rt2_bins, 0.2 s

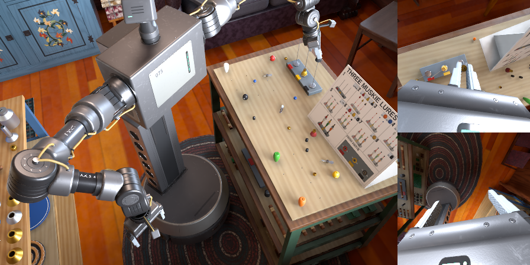R 366 -430 241, 0 0 -100, 0 -100 0, 110. L 403 633 238, 34 18 -92, 47 -88 0, 13. Base. Camera 857 -604 1355, -44 41 -80, 76 64 -9

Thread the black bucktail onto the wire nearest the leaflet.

0 128 128 128 128 128 128 0 128 128 124 128 128 128 255 128 128 128
